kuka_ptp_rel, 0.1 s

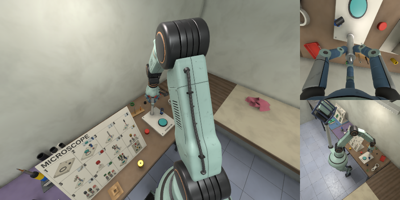R joints 31 25 106 6 43 -109, 406 -244 959, 1 0 -100, 27 96 0, 19, tips 0 -16 146, 15 8 147, -16 10 146. Torso joints 290. Base. Camera 29 153 1543, 50 -49 -72, -70 -71 0

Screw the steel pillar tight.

PTP_REL {A1 -0.02, A2 0.06, A3 -0.09, A4 0.00, A5 -0.01, A6 11.03}
GRIP(4.0)
